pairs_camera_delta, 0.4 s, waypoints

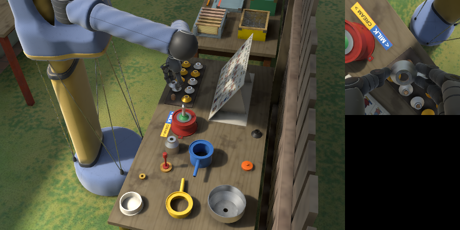R 8 -180 2109, 0 72 69, -53 -58 61, 51, tips 0 -37 176, 15 37 178, -15 38 178. Base. Camera 1507, -4 -71 -71

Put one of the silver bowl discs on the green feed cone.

position x=+18 y=+18 z=-91 rotation rx=-1.9 ry=-2.1 rz=+2.1 grip=-15 thumb thumb_x=+0 thumb_y=+15 thumb_z=-4 index index_x=+0 index_y=-13 index_z=-3 middle middle_x=+0 middle_y=-13 middle_z=-3 | base forward=+0 left=+0 turn_left=+0.0
